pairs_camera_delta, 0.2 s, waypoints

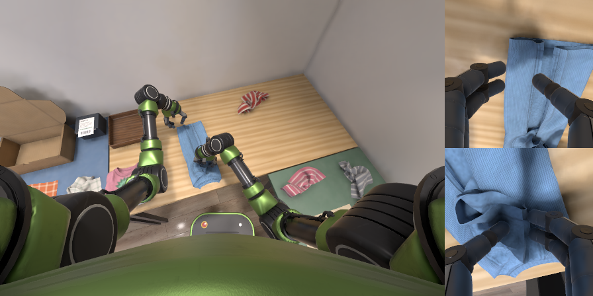R -84 79 852, -5 46 88, 100 6 3, 20, tips 0 -19 145, 12 18 146, -12 18 146. L -241 -132 896, 0 45 89, 94 -30 15, 30, tips 0 24 145, 12 -23 147, -12 -23 146. Base. Head 0 63. Camera 829, 0 -45 -89

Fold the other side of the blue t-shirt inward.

R: position x=-4 y=+0 z=+0 rotation rx=-0.4 ry=-0.3 rz=-0.4 grip=-8 thumb thumb_x=+0 thumb_y=+5 thumb_z=+0 index index_x=+0 index_y=-5 index_z=+0 middle middle_x=+0 middle_y=-5 middle_z=+0 | L: position x=+0 y=+0 z=+0 rotation rx=+0.0 ry=+0.3 rz=+0.7 grip=+1 thumb thumb_x=+0 thumb_y=+0 thumb_z=+0 index index_x=+0 index_y=-1 index_z=+0 middle middle_x=+0 middle_y=+0 middle_z=+0 | base forward=+0 left=+0 turn_left=+0.0 | head pan=+0.4 tilt=+0.0
